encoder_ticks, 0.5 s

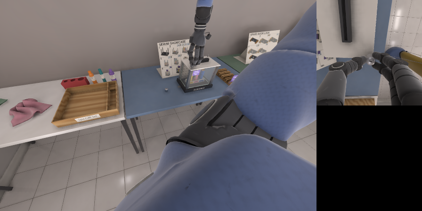R joints 17 129 -27 116 -71 33 -44, 410 -725 252, -5 2 -100, -86 51 6, 13, tips 0 -18 176, 15 17 178, -15 18 178. Torso joints 640. Base. Head -47 48. Camera 106 -66 593, 46 -48 -75, -73 -69 0
2240,3516,1745,3365,1245,2419,1551,13,0,-18,176,15,17,178,-15,18,178,640,0,0,2048,1517,2598

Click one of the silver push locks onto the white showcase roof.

2241,3507,1738,3369,1251,2405,1556,0,0,1,168,15,1,172,-15,3,172,640,0,0,2048,1517,2598
